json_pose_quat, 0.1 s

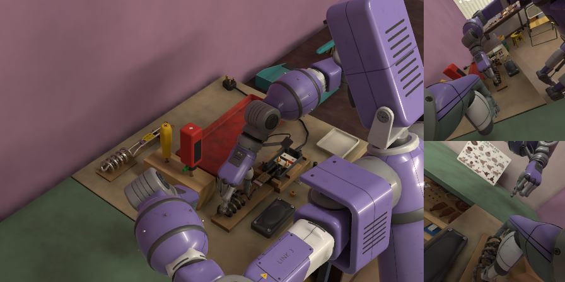R 381 161 903, -1 3 -100, -17 98 4, 51, tips 15 1 125, 15 92 125, 6 43 74, -10 41 66. L 329 359 982, 0 0 -100, -36 93 0, 0, tips 21 -44 80, 17 -46 124, 6 -44 75, -10 -40 66. Base. Camera -335 856 1926, 58 -50 -64, -64 -77 2
{"right": {"position": [0.381, 0.161, 0.903], "rotation": [0.005, 0.088, -0.996, -0.018], "gripper": 0.051, "thumb": [0.015, 0.001, 0.125], "index": [0.015, 0.092, 0.125], "middle": [0.006, 0.043, 0.074], "ring": [-0.010, 0.041, 0.066]}, "left": {"position": [0.329, 0.359, 0.982], "rotation": [0.000, 0.185, -0.983, -0.002], "gripper": 0.000, "thumb": [0.021, -0.044, 0.080], "index": [0.017, -0.046, 0.124], "middle": [0.006, -0.044, 0.075], "ring": [-0.010, -0.040, 0.066]}, "base": [0.000, 0.000, 0.000]}

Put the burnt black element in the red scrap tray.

{"right": {"position": [0.381, 0.160, 0.903], "gripper": 0.032, "thumb": [0.015, 0.018, 0.125], "index": [0.016, 0.076, 0.125], "middle": [0.006, 0.043, 0.071], "ring": [-0.010, 0.041, 0.063]}, "left": {"rotation": [0.000, 0.185, -0.983, -0.001], "index": [0.017, -0.047, 0.125], "ring": [-0.010, -0.040, 0.067]}}
